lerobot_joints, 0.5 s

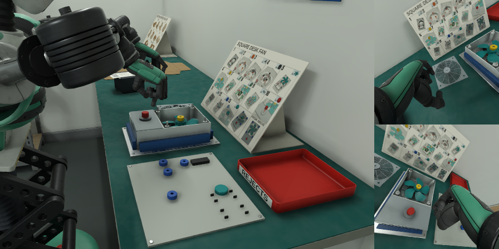R joints 129 47 -100 134 71 -86 102, 442 -83 141, 2 7 -100, 98 -21 0, 0, tips 21 44 80, 17 47 124, 6 43 75, -10 40 66, -22 39 60. L joints 114 81 -92 125 80 -61 48, 500 230 129, -3 -22 -98, -100 8 2, 30, tips 16 -16 107, 16 -78 108, 6 -43 74, -10 -40 66, -22 -39 59. Torso joints 164. Base. Camera 288 -856 433, 29 86 -42, 95 -31 2
{"right_j1.pos": 128.7, "right_j2.pos": 46.7, "right_j3.pos": -100.3, "right_j4.pos": 134.3, "right_j5.pos": 71.0, "right_j6.pos": -86.4, "right_j7.pos": 101.8, "right_grip.pos": 0, "right_thumb_x.pos": 21.0, "right_thumb_y.pos": 44.3, "right_thumb_z.pos": 80.1, "right_index_x.pos": 17.3, "right_index_y.pos": 47.1, "right_index_z.pos": 124.3, "right_middle_x.pos": 5.8, "right_middle_y.pos": 43.4, "right_middle_z.pos": 74.8, "right_ring_x.pos": -9.7, "right_ring_y.pos": 39.9, "right_ring_z.pos": 66.4, "right_little_x.pos": -22.5, "right_little_y.pos": 39.0, "right_little_z.pos": 59.9, "left_j1.pos": 113.6, "left_j2.pos": 80.5, "left_j3.pos": -91.7, "left_j4.pos": 125.2, "left_j5.pos": 79.8, "left_j6.pos": -61.5, "left_j7.pos": 48.3, "left_grip.pos": 32, "left_thumb_x.pos": 15.9, "left_thumb_y.pos": -15.5, "left_thumb_z.pos": 107.2, "left_index_x.pos": 15.8, "left_index_y.pos": -78.5, "left_index_z.pos": 107.5, "left_middle_x.pos": 6.1, "left_middle_y.pos": -43.5, "left_middle_z.pos": 74.3, "left_ring_x.pos": -9.9, "left_ring_y.pos": -40.2, "left_ring_z.pos": 65.8, "left_little_x.pos": -21.5, "left_little_y.pos": -39.4, "left_little_z.pos": 59.4, "t1.pos": 163.6, "forward.pos": 0.0, "left.pos": 0.0, "turn_left.pos": 0.0}

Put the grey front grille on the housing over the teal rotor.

{"right_j1.pos": 126.0, "right_j2.pos": 86.2, "right_j3.pos": -97.7, "right_j4.pos": 133.5, "right_j5.pos": 81.3, "right_j6.pos": -67.1, "right_j7.pos": 54.8, "right_grip.pos": 0, "right_thumb_x.pos": 21.4, "right_thumb_y.pos": 44.2, "right_thumb_z.pos": 80.9, "right_index_x.pos": 16.9, "right_index_y.pos": 48.5, "right_index_z.pos": 125.0, "right_middle_x.pos": 5.8, "right_middle_y.pos": 43.4, "right_middle_z.pos": 74.7, "right_ring_x.pos": -9.7, "right_ring_y.pos": 39.9, "right_ring_z.pos": 66.3, "right_little_x.pos": -22.4, "right_little_y.pos": 38.7, "right_little_z.pos": 60.1, "left_j1.pos": 104.5, "left_j2.pos": 58.1, "left_j3.pos": -97.7, "left_j4.pos": 110.1, "left_j5.pos": 57.8, "left_j6.pos": -61.2, "left_j7.pos": 60.9, "left_grip.pos": 32, "left_thumb_x.pos": 15.8, "left_thumb_y.pos": -15.5, "left_thumb_z.pos": 107.1, "left_index_x.pos": 15.6, "left_index_y.pos": -78.9, "left_index_z.pos": 108.2, "left_middle_x.pos": 6.1, "left_middle_y.pos": -43.4, "left_middle_z.pos": 74.3, "left_ring_x.pos": -9.9, "left_ring_y.pos": -40.2, "left_ring_z.pos": 65.2, "left_little_x.pos": -20.9, "left_little_y.pos": -39.5, "left_little_z.pos": 58.9, "t1.pos": 164.6, "forward.pos": 0.1, "left.pos": -0.1, "turn_left.pos": 0.0}
